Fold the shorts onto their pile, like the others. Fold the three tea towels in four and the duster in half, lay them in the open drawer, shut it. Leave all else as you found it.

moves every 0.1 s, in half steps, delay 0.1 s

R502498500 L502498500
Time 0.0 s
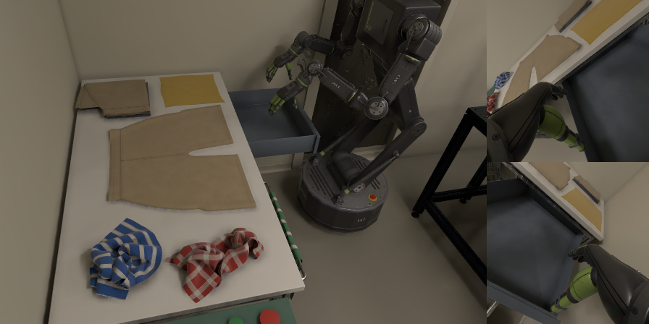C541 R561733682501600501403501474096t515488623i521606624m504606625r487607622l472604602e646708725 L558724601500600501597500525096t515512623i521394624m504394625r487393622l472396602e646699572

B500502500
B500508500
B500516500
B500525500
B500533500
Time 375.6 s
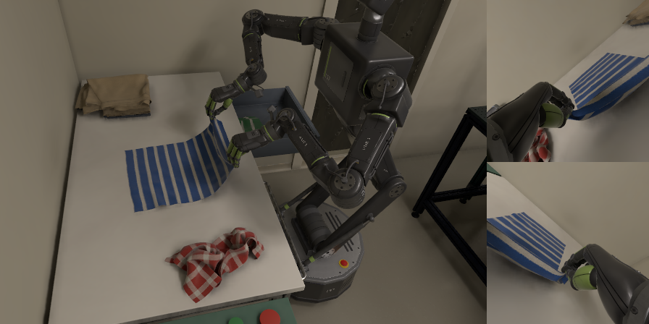C541 R486705550471595492410470468000t515557617i522558626m505559626r487550622l472552609e521646636 L507704488471595492594530519000t519445618i523439627m504449624r487452622l472449609e581672428

R533528509503500492500 L535530507501500492500
R525518506 L525520506e508504499
R514508504500500498500 L514510504500500498500
hold
L502500500
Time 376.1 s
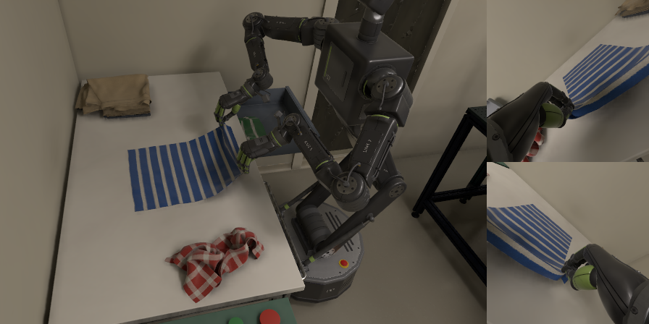C541 R494712552476597493409476467000t515557617i522558626m505559626r487550622l472552609e522649637 L515711489476597493595525519000t519445618i523439627m504449624r487452622l472449609e583674428

hold
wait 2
L500498500
hold
L500498500
hold
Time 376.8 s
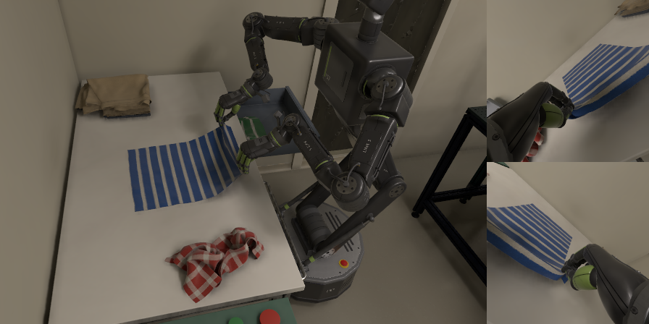C541 R494712552477597493409476467000t515557617i522558626m505559626r487550622l472552609e522649637 L515712489477597493595524519000t519445618i523439627m504449624r487452622l472449609e583675428

hold
R508504501500500498500 L506504501502500498500
R514512502501500496500 L514512504503500496500
R519520505501500494500 L521520505501500494500
R523524505503500492500 L525526506501500492500
R527528506503500490500 L525530506503500490500
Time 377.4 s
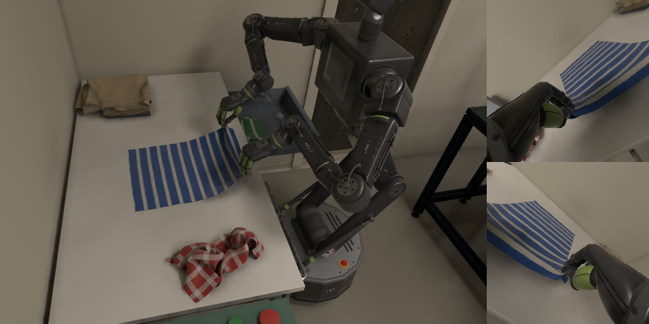C541 R497716553480598494408479467000t515557617i522558626m505559627r487550622l472552609e523650637 L518715490480598494596521519000t519445618i523439627m504449624r487452622l472449609e584676428

R527528506503500490500 L525530506503500490500
R525528506503500492500 L527530506503500492500
R525528506503500492500 L527528506503500492500
R525526506501500492500 L527528508501500490500
R525526508501500490500e500506498 L525528508501500490500e504504501
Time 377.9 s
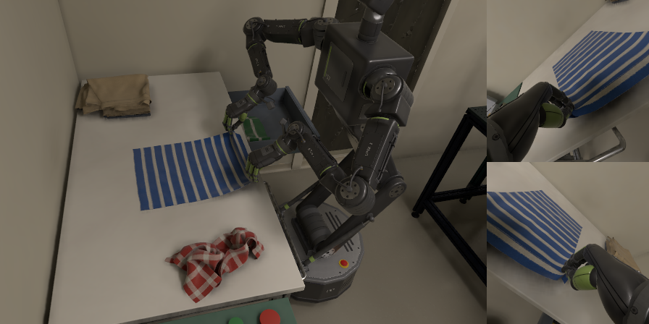C541 R504724555488599497407488466000t515557617i522558626m505559627r487550622l472552609e523654637 L525724492488599497597512520000t519445618i523439627m504449624r487452622l472449609e588679428

R521522507503502492500e499506496 L521522505503500492500
R516514502e496504497 L516514502
R508506501500500498500 L510508501500500498500
R504500501
hold
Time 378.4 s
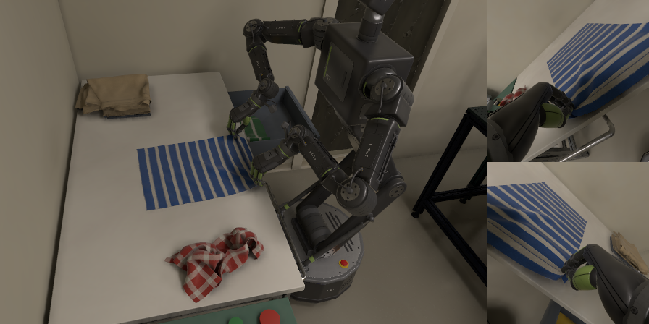C541 R508729556493600498406493467000t515557617i522558626m505559627r487550622l472552609e523656636 L529729493493600498598507520000t519445618i523439627m504449624r487452622l472449609e589680429

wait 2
Rt506521485 Lt502475483i496529487
Rt504513492i498479491m500487494r500502500l500502500 Lt501484490i497525489m500506497r500498500l500498500
R502496500t502493503i498492496m500495497r500507500l500506500 L504496501t498504501i498512495m500497500r500492500l500493500
R504496501t500478507i497502499m500500498r500508500l500509500 Lt497519505i499503498m500492501r500492500l500489500
R504496501t500474508i495510502m500502498r500509500l500508500 L504496501t497523506i502502498m500490501r500492500l500492500
R504496503t501466509i497514502m500505498r500509500l500507500 L506496501t495529506i500496499m500486502r500491500l500491500
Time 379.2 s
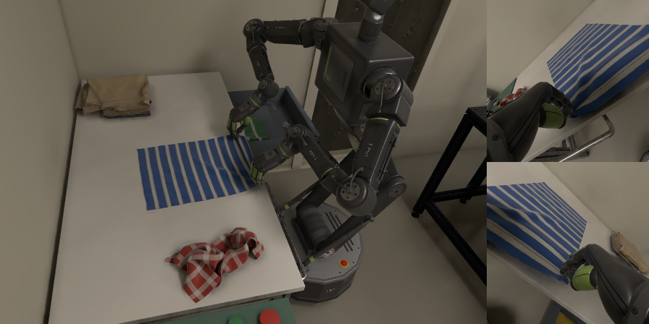C541 R508729556493600498406493467000t514556617i523553624m504560627r487555622l472557609e523656636 L529729494493600499598507520000t519448619i521440626m504448624r487446622l472443609e589680429

R506496503t503474505i498513502l500506500 L506496501r500492500
R506496501t501489501i500509500m500507500r500508500l500508500 L506496501t499510500i500492500m500492500r500491500l500492500
R504496501t500499499i501503499r500505500 Lt501502500m500496500r500493500l500494500
R504496501t499501499i501502499m500504500r500505500l500506500 L504496501t501501500i500495500m500497500r500494500l500494500
Rt499501499
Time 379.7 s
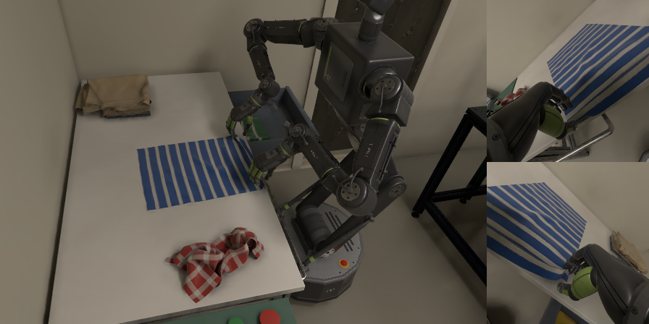C541 R509728556493600498406493467029t516523625i520568625m504567625r487567622l472568609e524655637 L530728494493600498598507520027t514475624i521434625m504432625r487433622l472431609e589680429

R502496500
hold
hold
hold
hold
R500478500t500497500i500503500m500504500r500503500l500503500 L502478498t500503500i500497500m500497500r500497500l500497500
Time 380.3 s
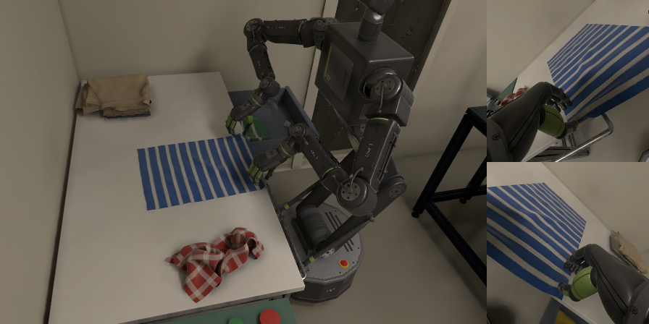C541 R509728556493600498406493467030t515524624i521569625m504569625r487570622l472572610e524655637 L530728494493600498598507520030t515476625i521431625m504431625r487430622l472428609e589680429

R498456500t500493500i500507500m500507500r500507500l500507500 L498456498t500505500i500494500m500495500r500495500l500495500
R492442499 L491440495t500506500i500493500m500494500r500494500l500494500
R484438496t500494500i500505500m500505500r500505500l501505500 L483436493500498498500
R471438492502502498500t500497500e488460496 L470438487500496498500t500504500i500497500m500496500r500497500l500497500e466468497
R459442488503504496500t500497500i500503500m500503500r500503500l500503500e485460492 L456442483500496498500t500504500i500497500m500496500r500497500l500497500
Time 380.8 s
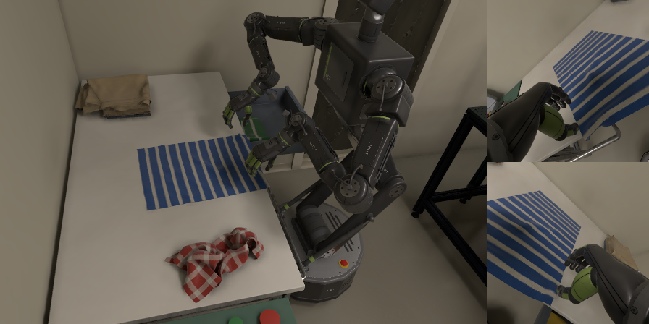C541 R506715556494600498406493467044t515517624i521576625m504576625r487577622l472579610e523650639 L527715492494600498598506521042t515482625i521424625m504425625r487424622l472422609e586677428

R446448484500506498500r500502500e486466488 L442448479500496498500t500503500m500497500
R436454480500506498500t500498500i500503500m500502500r500503500l500502500e484470484 L431454476500496498500t500503500i500497500m500497500r500497500l500497500
R425462477500504498500e481472475 L417460472500494498500
R419470474500504498500t500498500m500502500r500502500l500502500 L410468468t500502500r500498500
R429480477 L419480472500496500500
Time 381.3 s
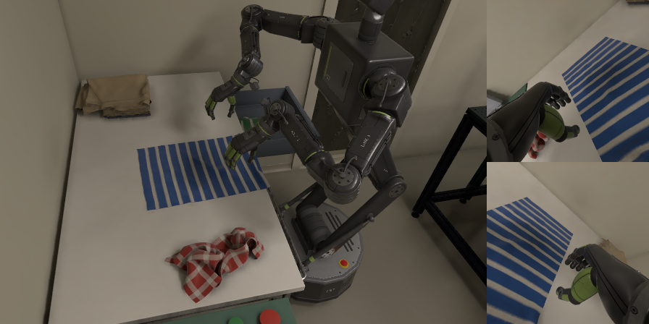C541 R488703551496600499404496472050t515515624i521580625m504579625r487580622l473582610e519640634 L508703486496600498597504525050t515486625i521420625m504420625r487420622l472418610e576668428

R446488482500502500500 L440490479
R473494492 L469494489
hold
R504496501
L504498501500500500500
